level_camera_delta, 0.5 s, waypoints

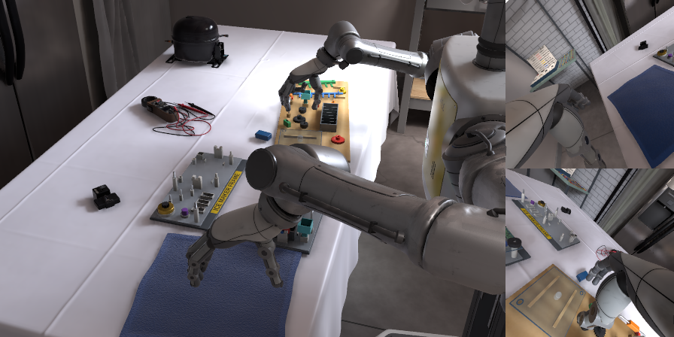R 138 762 1522, -2 100 -1, -100 -2 2, 61, tips 12 12 134, 26 89 135, 7 90 135, -11 44 71. L -27 619 660, 0 100 0, 99 0 -15, 104, tips 9 10 133, 25 -112 135, 6 -113 135, -11 -113 131. Base. Camera 875, 0 54 84, 100 1 0

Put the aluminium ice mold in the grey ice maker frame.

R593515594501515498501t500500500i500500500m500500500r500500500 L500500500 B500500500
